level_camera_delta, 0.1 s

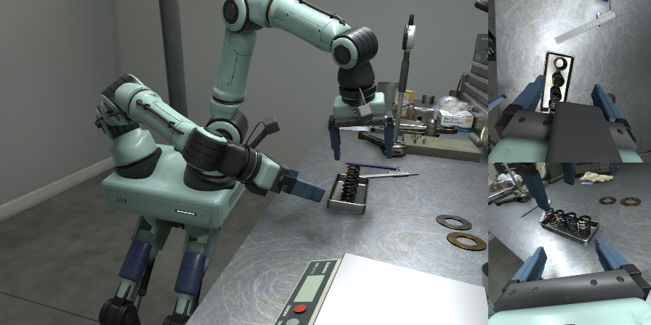R 131 293 762, 86 39 33, 36 0 -93, 94. L 260 238 823, 25 95 21, 93 -18 -32, 94. Camera 337, 1 31 95, 100 -4 0

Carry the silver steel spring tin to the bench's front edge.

R500500500 L498513507503500504500
